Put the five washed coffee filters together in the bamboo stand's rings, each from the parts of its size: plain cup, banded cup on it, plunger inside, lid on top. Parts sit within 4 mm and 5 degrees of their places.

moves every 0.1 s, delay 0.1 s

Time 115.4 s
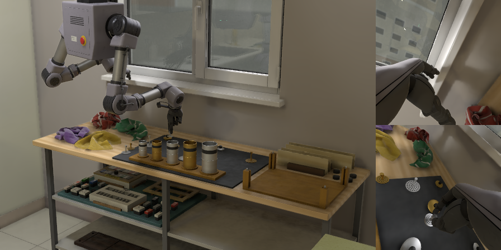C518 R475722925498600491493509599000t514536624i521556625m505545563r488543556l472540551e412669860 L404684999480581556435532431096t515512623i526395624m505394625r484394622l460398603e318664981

R463492472504490501500
R464492472503490500500
R464492472503490500500
R465493473503491500500t503509497i499491497
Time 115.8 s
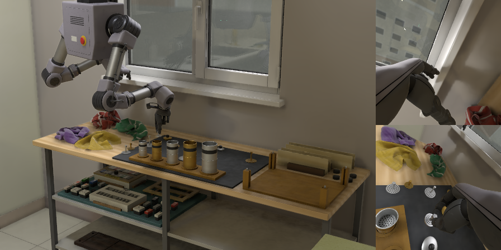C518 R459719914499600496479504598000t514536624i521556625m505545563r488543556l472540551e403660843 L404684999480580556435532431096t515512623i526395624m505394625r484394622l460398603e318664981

R470495476503492500500t503508497i499492497
R474498480502493500500t503507498i500493498
R481502485502494500500t502505499i499495498m500500501r500500501l500500501
R487505490501496500500m500499502r500499502l500499502
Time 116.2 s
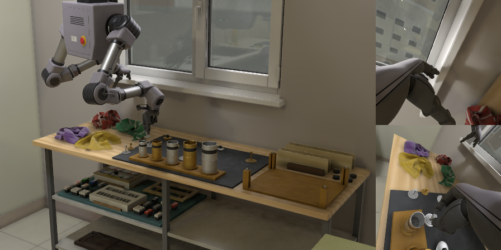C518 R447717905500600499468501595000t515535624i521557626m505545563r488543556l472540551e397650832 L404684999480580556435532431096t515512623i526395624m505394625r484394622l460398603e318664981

R494505495501498501500m500499503r500499503
R497503499
hold
hold
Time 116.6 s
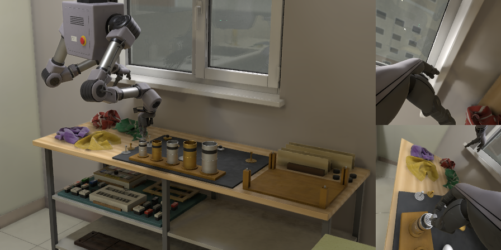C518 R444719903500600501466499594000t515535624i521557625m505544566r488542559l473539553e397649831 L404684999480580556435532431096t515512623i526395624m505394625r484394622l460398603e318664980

hold
R500503501
R500507501
R500512501
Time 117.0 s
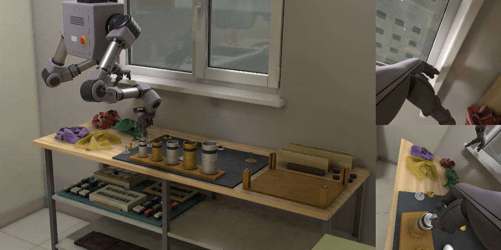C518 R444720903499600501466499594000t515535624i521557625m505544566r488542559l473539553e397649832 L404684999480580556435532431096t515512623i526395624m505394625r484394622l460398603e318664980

R500514500
R500514500
R500511500
hold
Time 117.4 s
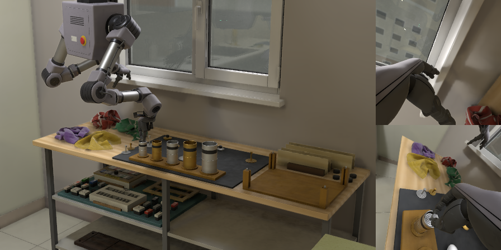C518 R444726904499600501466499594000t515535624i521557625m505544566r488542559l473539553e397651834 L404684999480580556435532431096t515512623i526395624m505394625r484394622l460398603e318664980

hold
R500500500
hold
Rt501504499i500497499m500500501l500500501
Rt500501500i500499500
Rt500499500i500501500m500500499l500500499
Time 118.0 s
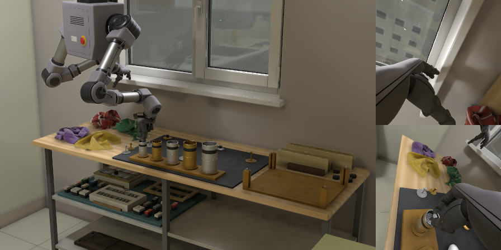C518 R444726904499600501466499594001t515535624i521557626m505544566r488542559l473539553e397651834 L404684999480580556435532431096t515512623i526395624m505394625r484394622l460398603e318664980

Rm500500499l500500499
Rt500499500
Rt500499500i500501500
Rt500498500i500502500
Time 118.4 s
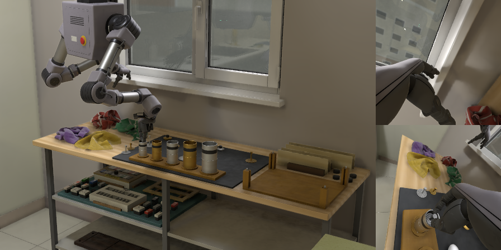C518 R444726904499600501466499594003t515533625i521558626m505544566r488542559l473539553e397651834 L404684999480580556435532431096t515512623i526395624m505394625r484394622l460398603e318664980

Rt500498500
R500498500t500498500i500502500
R501490500500501500500t500498500i500502500
R506481500500504500500t500499500m500500502r500500501l500500501
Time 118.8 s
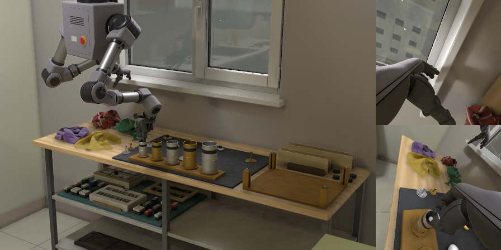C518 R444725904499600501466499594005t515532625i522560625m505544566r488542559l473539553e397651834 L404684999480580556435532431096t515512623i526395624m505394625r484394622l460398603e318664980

R521478499500510500500t500501500m500499505r500499504l500499504
R536482497499515500500m500500506r500499505l500499505
R548490497500518500500m500500505r500499505l500499504
R552497498500519499500m500500504l500499503
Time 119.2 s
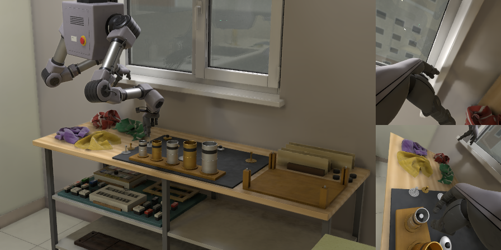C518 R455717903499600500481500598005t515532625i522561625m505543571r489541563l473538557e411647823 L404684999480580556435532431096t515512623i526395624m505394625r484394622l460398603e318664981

R553503498500519499500
R554505498500520499500r500500501
R554505497500520500500
R554505497500520499500
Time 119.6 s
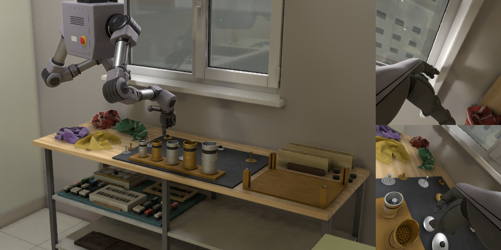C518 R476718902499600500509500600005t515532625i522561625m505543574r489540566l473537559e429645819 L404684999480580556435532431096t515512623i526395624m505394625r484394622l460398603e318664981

R553505497500519499500
R552506498500519499500
R553506498500519499500
R554506498500520499500
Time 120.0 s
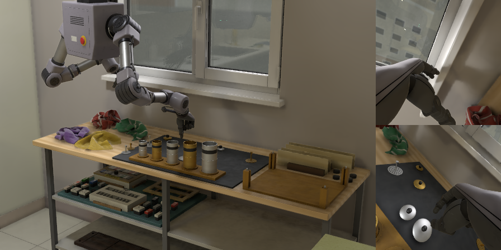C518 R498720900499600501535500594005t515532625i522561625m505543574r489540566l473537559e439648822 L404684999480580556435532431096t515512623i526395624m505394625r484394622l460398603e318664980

R553505497499519499500
R553505497499520499500
R553506498499520500500
R553506498500520500500
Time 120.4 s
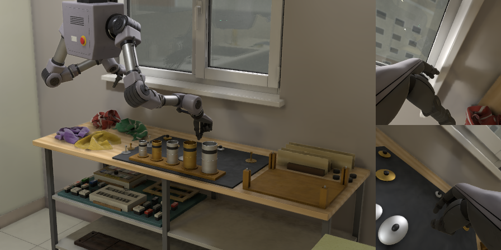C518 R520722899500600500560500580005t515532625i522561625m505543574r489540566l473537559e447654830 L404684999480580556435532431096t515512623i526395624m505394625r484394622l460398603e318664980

R553506498500519499500
R553506497499519499500
R554506498499519499500
R553506498499519499500
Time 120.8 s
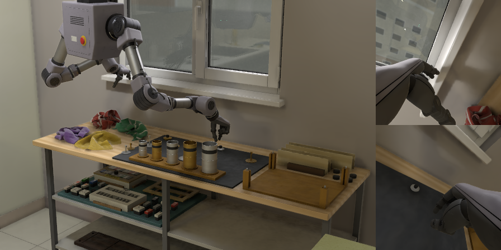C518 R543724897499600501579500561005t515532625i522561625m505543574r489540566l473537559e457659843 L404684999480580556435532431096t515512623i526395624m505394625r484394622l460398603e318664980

R552506498499519500500
R552507498499520500500
R551507499499519499500
R548510499499518499500
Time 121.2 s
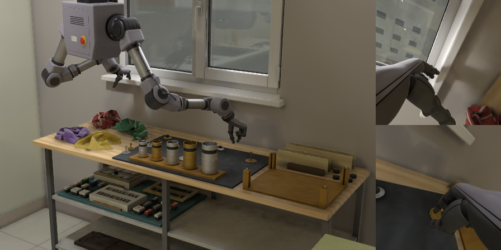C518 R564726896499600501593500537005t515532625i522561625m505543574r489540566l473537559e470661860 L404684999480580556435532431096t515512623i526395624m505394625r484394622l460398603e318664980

R536512499499514500500
R523513500499511500500
R509510501
R502506502
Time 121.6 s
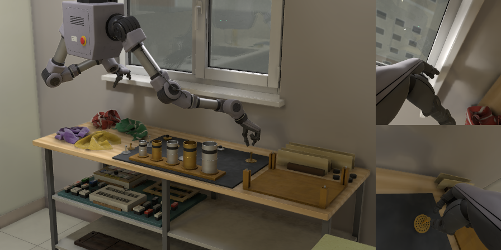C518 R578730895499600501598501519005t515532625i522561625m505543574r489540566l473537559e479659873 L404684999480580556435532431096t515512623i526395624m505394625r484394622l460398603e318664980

hold
hold
hold
hold
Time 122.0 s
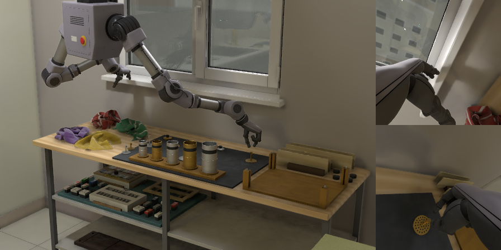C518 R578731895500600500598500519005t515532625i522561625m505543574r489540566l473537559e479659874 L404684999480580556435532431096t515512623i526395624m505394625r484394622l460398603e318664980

R499504500t500496500i500504500
R498509500500501500500t500494500i500506500
R498511500
R499511500
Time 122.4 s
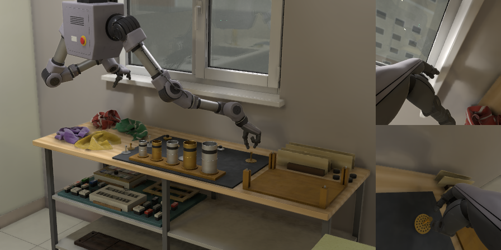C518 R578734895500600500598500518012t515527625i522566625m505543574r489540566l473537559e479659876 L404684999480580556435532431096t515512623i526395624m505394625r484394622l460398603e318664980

R501510499
R501510500
R500510500
R499509500
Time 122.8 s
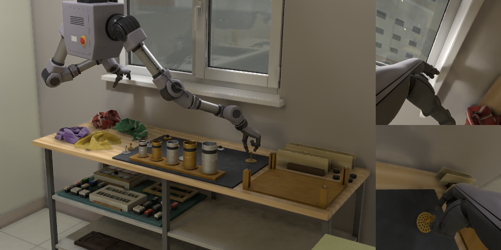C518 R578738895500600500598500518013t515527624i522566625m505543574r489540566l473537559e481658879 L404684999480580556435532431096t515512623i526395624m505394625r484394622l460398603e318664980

R499506500
hold
hold
hold
hold
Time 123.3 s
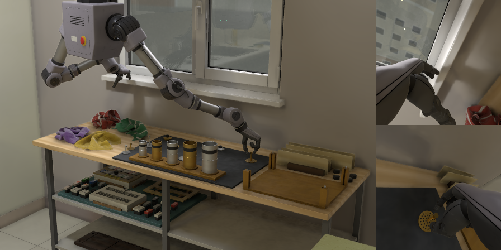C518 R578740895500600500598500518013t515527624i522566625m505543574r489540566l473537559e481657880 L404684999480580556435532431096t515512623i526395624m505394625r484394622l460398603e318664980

R501500500
hold
R501500500
hold
R500500499
hold
Rt500503500i500499500
Rt500506500i499496500
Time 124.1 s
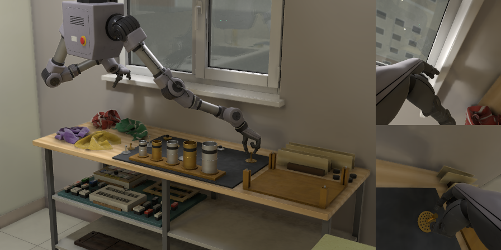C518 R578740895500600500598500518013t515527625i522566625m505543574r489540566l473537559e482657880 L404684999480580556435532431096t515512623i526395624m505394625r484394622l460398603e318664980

Rt500506500
Rt500505500i499495500
Rt500505500i499495500
Rt500505500i499495500
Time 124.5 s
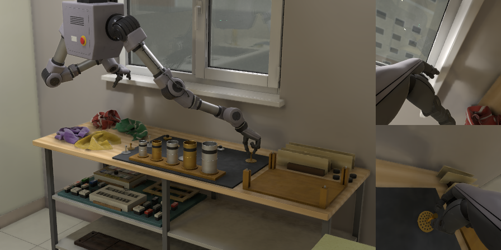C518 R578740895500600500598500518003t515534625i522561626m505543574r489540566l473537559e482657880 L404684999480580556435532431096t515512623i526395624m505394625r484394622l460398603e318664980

Rt500505500i499495500
Rt500501500i500499500
Rt501505498i500495498m500500499r500500499
Rt501510496i499491496m500500497r500500497l500501498
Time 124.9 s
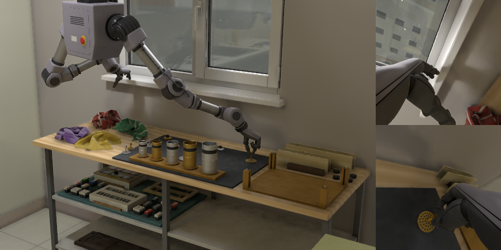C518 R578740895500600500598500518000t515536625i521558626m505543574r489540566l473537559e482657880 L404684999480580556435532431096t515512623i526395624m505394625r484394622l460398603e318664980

R500500500t502512496i499489496l500500497
R500496501m500500497r500500497
R500491501i499489496m500500497r500500497l500500498
R500484500500502499500m500500497l500500498
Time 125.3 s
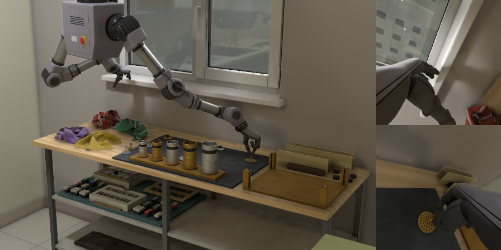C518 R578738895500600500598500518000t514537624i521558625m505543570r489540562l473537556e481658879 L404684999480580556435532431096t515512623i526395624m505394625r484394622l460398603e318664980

R500479499500504499500m500500497r500500497l500500498
R496473498500506500500
R493469496500508501500m500500497r500501497l500501498
R485470493500509500500
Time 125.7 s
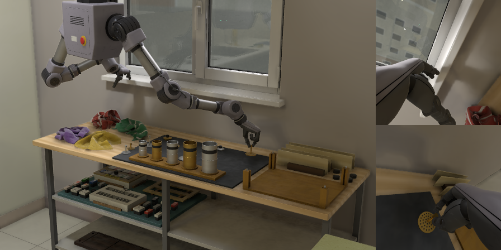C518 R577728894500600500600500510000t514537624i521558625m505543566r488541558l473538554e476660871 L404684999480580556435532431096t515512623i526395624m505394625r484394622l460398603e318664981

R477472490500510500500m500500497r500501498l500501498
R468477487500510500500
R464481485500511501500
R462484483500511501500m500501499r500501499l500501499
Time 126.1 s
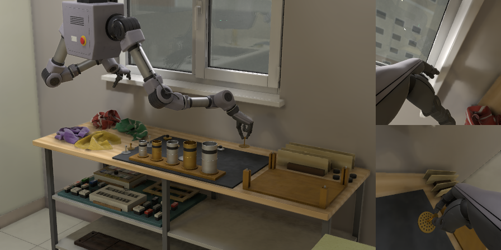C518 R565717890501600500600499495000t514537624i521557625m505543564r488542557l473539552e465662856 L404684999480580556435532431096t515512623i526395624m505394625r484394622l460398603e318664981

R461486483500511501500
R460487482500511500500
R460487483500511501500
R460487482500511501500
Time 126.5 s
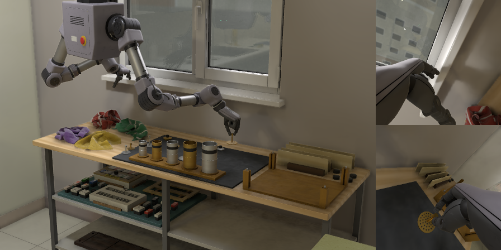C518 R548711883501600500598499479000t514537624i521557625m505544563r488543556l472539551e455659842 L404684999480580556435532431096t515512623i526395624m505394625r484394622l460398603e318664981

R461487483500511501500
R460487482500512501500
R460487482500512501500
R461488482500511501500
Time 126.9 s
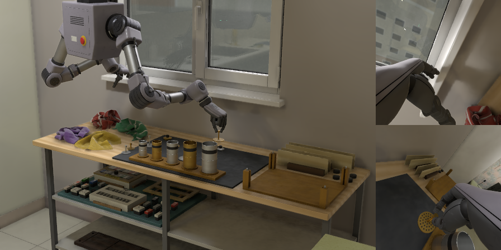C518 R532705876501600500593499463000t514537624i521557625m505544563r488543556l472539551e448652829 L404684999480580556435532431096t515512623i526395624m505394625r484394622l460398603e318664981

R461488483500511501500
R461488483500511501500
R461488483499511501500
R462490483499510501500t504510497m500501500l500501500
